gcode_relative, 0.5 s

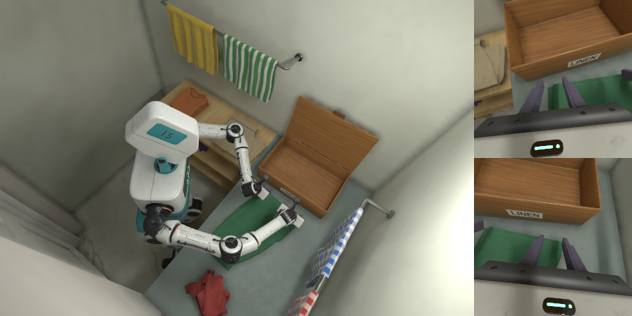R 691 -77 903, 39 39 -83, 75 -66 5, 48. L 544 72 903, 44 44 -78, 70 -71 0, 48. Base. Camera 319 -586 2303, 4 51 -86, 100 0 5

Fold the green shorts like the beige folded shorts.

T1 G91 G1 X6.9 Y-3.0 Z-49.9 A5.8 B-1.9 C-2.1 S48.3
T2 G91 G1 X19.2 Y-21.5 Z-51.4 A1.0 B-0.7 C1.6 S48.5
